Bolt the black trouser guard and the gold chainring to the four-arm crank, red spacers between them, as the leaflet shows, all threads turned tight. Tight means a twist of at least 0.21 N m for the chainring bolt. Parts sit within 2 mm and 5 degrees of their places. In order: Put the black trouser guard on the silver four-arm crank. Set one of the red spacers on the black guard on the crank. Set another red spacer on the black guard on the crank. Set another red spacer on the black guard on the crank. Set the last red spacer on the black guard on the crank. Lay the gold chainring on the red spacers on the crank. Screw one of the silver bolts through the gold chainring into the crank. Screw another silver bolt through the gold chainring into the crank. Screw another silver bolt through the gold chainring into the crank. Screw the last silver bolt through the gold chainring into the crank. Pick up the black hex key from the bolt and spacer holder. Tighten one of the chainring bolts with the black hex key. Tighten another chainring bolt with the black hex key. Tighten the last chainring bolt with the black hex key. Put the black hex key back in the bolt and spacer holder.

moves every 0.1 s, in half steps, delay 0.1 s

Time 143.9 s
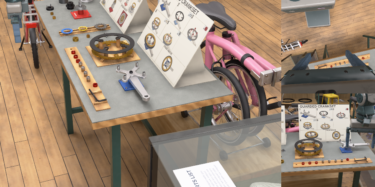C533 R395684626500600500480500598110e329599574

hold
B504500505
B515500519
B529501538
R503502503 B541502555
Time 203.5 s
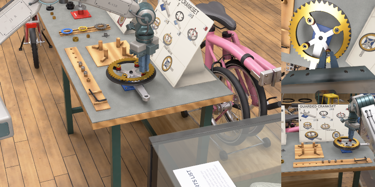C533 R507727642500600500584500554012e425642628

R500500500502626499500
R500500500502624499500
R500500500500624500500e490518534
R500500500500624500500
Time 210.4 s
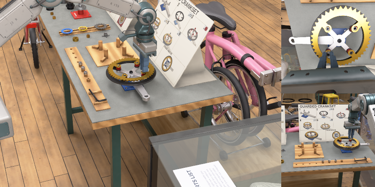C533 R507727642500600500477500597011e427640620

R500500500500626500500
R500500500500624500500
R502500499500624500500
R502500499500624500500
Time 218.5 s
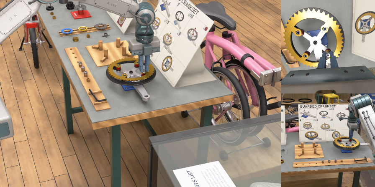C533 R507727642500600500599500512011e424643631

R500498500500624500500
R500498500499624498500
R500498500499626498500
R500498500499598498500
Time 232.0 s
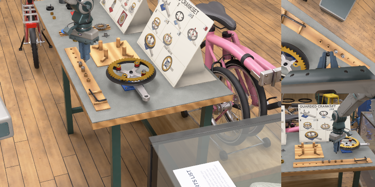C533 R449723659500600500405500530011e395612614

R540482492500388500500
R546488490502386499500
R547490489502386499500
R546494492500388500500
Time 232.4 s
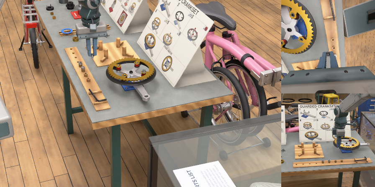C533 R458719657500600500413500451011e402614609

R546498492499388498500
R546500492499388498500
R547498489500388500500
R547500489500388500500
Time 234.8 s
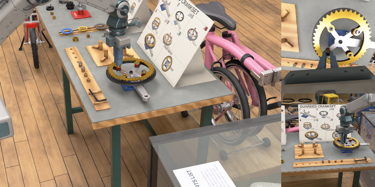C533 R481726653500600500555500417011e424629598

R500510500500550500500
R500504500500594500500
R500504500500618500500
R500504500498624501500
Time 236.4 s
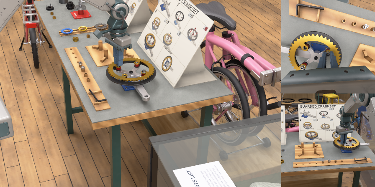C533 R481727653500600500453500589011e412625622

R499502498500626500500
R499502498500626500500
R499502498500626500500
R499502498500624500500e482512542
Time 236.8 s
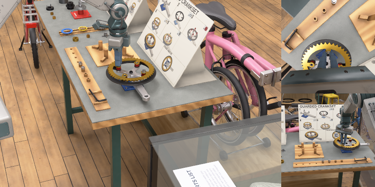C533 R481727653500600500541500591011e408626629

R500502500500624500500
R500502500500624500500
R500502500500624500500
R500502500500624500500
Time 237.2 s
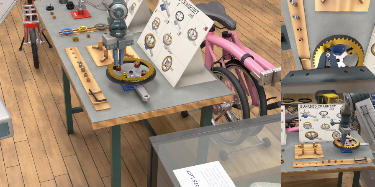C533 R481727653500600500597500525011e405629637

R500500500500624500500
R500500500499624498500
R500500500499624498500
R500500500501616497500
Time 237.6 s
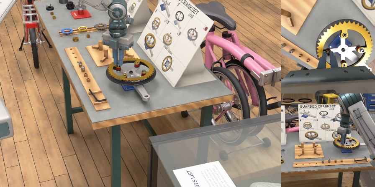C533 R481727653500600500580500440011e402633644

R500500500502574499500
R500500500500530500500
hold
hold
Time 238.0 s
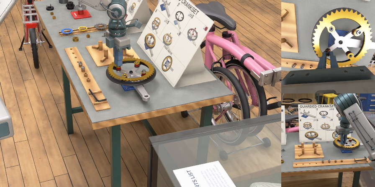C533 R481727653500600500555500417011e401635646

R500500500500500500511
hold
hold
hold
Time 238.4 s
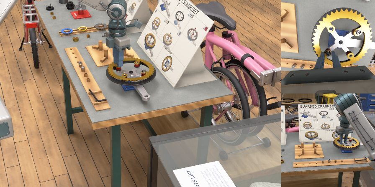C533 R481727653500600500555500417022e401635646

R502500499500490500500
R502500499500450500500
R499500498500406500500
R497498499500380500500
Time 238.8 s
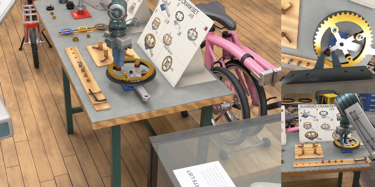C533 R481727653500600500580500440022e402633644

R500500500498376501500
R500500500498376501500
R500500500500376500500e512486471
R500498500500376500500
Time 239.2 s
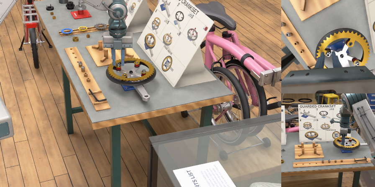C533 R481727653500600500597500525022e405629637

R500500500500376500500
R500500500500376500500
R499500498498376501500
R500498500498376501500
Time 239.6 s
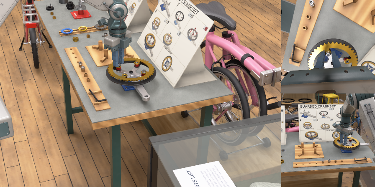C533 R481727653500600500541500591022e408626630

R501498502500376500500
R500500500501376502500
R499500498498376501500
R500500500498376501500
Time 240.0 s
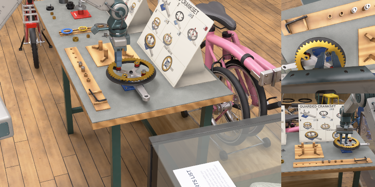C533 R481727653500600500454500589022e411625622

R500500500500376500500
R500500500501376502500
R500500500500376500500
R500500500500376500500
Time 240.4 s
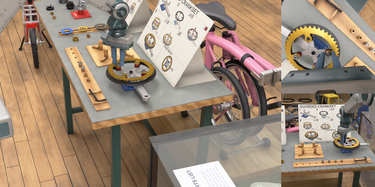C533 R481727653500600500402500519022e415625616

R500498500500376500500
R499500498500376500500
R500500500500374500500
R500500500500376500500e514506475
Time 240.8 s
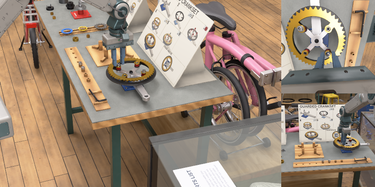C533 R481727653500600500424500435022e419626609

R500500500500376500500
R498500501500376500500
R500500500500376500500
R500500500500376500500
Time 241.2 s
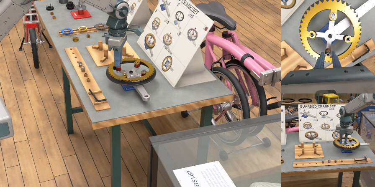C533 R481726653500600500503500400022e422627603

R500500500500384500500
R498500501501426502500e517512474
R500500500501470502500
hold
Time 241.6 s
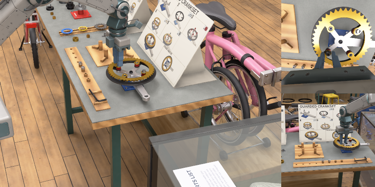C533 R481726653500600500556500417022e425629598

hold
R498500501500502500478
hold
hold
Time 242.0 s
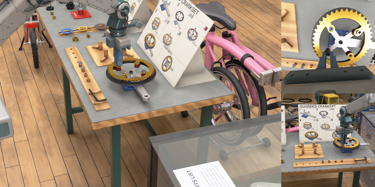C533 R481726653500600500555500417011e425629598

hold
R500500500500508500500
R500500500500550500500
R500500500500596500500
R500500500500618500500
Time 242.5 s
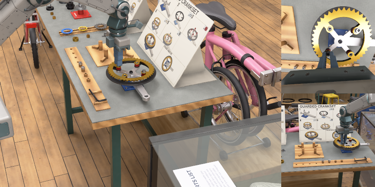C533 R481726653500600500534500406011e424628600

R500500500499622498500
R500500500499624498500
R500500500500626500500
R500500500500624500500
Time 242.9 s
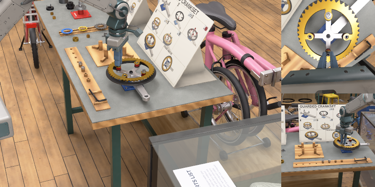C533 R481727653500600500449501414011e419626607

R499500498500624500500
R499500498500624500500
R499500498500624500500
R499500498500624500500
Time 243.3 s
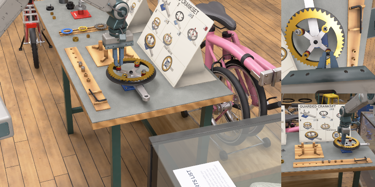C533 R481727653501600500401501486011e416625613

R499500498500624500500
R499500498500624500500
R499500498500624500500
R497500499501624502500
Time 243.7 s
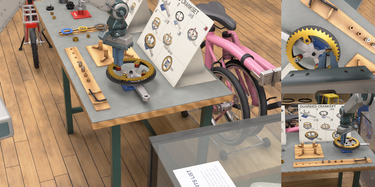C533 R481727653501600500427500569011e412625620

R497500499501626502500
R497500499500626500500
R497500499500624500500
R497500499500624500500
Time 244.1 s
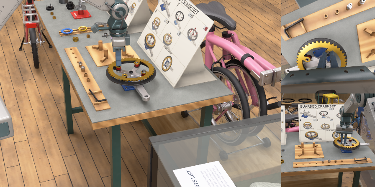C533 R481727653500600500509500600011e409626627

R497500499500624500500
R499500498500624500500
R499500498500624500500
R500498500500624500500
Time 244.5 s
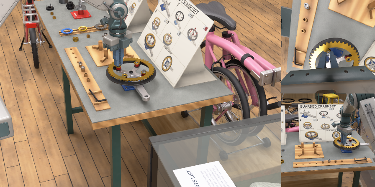C533 R481727653500600500583500555011e406628633

R498498501500624500500
R500498500502624499500
R500498500502624499500e482520540
R500498500499624498500
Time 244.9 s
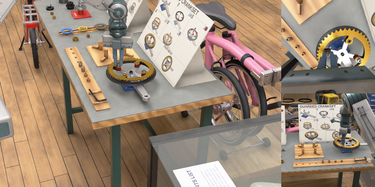C533 R481727653500600500595501469011e403631641

R500498500499616498500
R500498500500574500500
R500498500500528500500
hold
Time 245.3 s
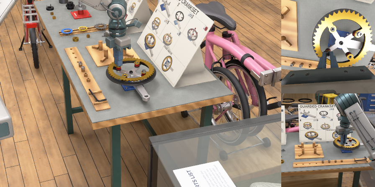C533 R481727653499600500556500417011e401634646

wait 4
R500496500
hold
hold
R500496500500500500511
hold
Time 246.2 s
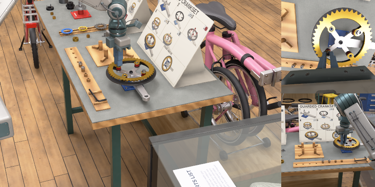C533 R481727653500600500556500417022e401634646

hold
hold
R500502500500474500500
R499502498500426500500
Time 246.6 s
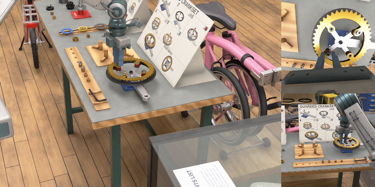C533 R481727653500600500561500421022e401634645

R499500498500390500500
R499500498500378500500
R500500500500376500500
R500500500498376501500
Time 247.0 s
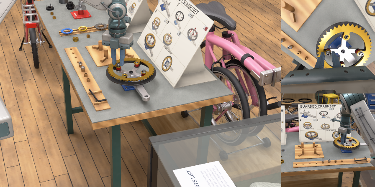C533 R481727653500600500600500492022e404630638

R500498500498376501500
R500500500500376500500
R500500500501376502500
R499500498498376501500
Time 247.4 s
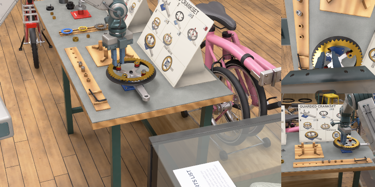C533 R481727653500600500568500573022e407627631

R500498500498376501500
R498500501500376500500
R500500500501376502500
R500500500500376500500
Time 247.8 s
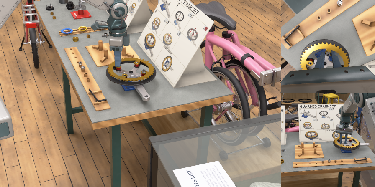C533 R481727653500600500486500599022e410625624

R500500500500376500500
R500500500498376501500
R500500500498376501500
R500500500500376500500
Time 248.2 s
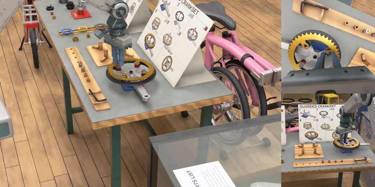C533 R481727653500600500414500551022e414625617

R499500498500376500500e513500473
R499500498500376500500
R500500500498376501500
R500500500500376500500
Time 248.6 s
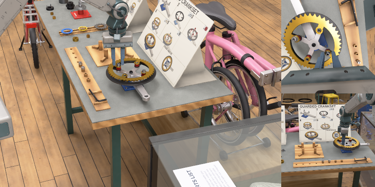C533 R481726653500600500407500464022e417625611

R500500500500376500500
R500500500500376500500
R500500500500376500500
R500500500500376500500
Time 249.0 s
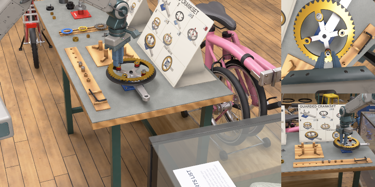C533 R481726653500600500470500405022e421627604

R500500500500376500500
R500500500500376500500
R500500500500402500500
R500500500500450500500
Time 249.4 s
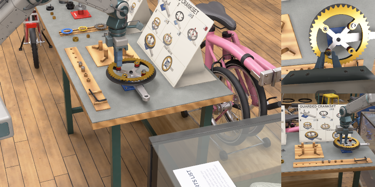C533 R481726653500600500550500414022e425629598

R498500501500486500500
hold
hold
hold
hold
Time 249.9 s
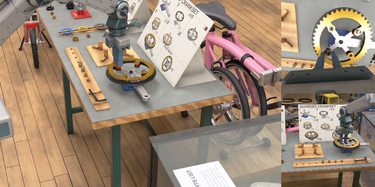C533 R481726653500600500556500417022e425629597

R500502500
hold
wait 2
R500500500500500500478
hold
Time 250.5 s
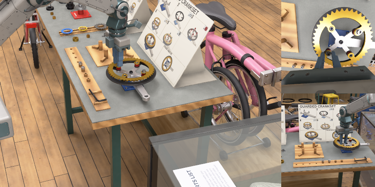C533 R481727653501600500555500417011e425629597

hold
hold
R501500502501526502500
R501500502500574500500
R500500500500610500500
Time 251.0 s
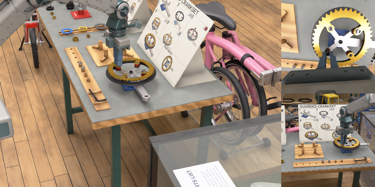C533 R481727653500600500544500410011e424629599

R500500500500622500500
R500500500500624500500
R500500500500624500500
R500500500498626501500
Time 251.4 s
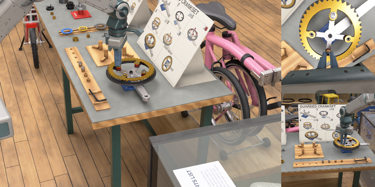C533 R481727653500600501459500409011e420626605

R500500500498626501500
R499500498498624501500
R499500498500624500500
R499500498500624500500
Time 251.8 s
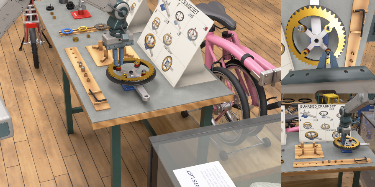C533 R481727653500600500403500475011e417625612

R499500498500624500500
R499500498498624501500
R499500498498624501500
R497500499498624501500
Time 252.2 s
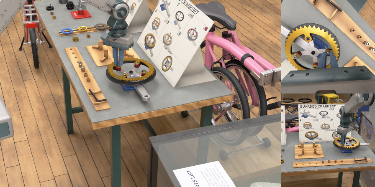C533 R482727653500600500420500560011e413625619

R497500499500624500500e481502538
R497500499500624500500
R497500499500624500500
R497500499500624500500
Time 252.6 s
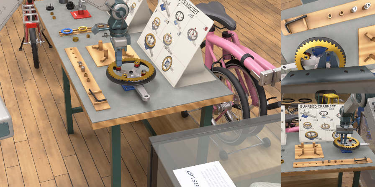C533 R482727653500600500497500600011e410626626

R497500499500624500500
R497500499500624500500
R498500501500624500500
R498500501500624500500
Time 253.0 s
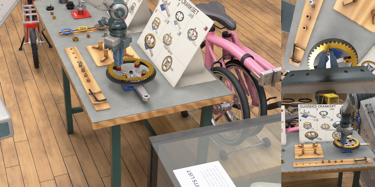C533 R481727653500600500576500564011e407628633

R498500501500624500500
R498500501502624499500
R501500502502624499500
R501498502500624500500
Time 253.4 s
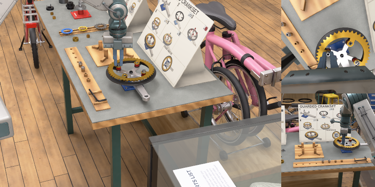C533 R481727653500600500598500480011e404631640

R501498502500624500500
R501498502499598498500
R501498502499550498500
hold
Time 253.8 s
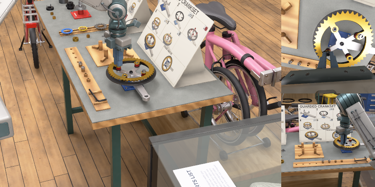C533 R481727653499600500557500418011e401634645

hold
R503498501502500499511
hold
hold
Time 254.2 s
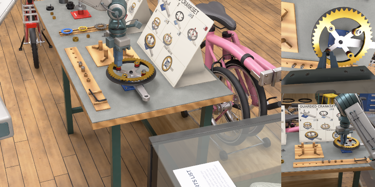C533 R481727653500600500555501416021e401634645

hold
R499500498500490500500
R499502498500448500500
R499500498498404501500e507488480
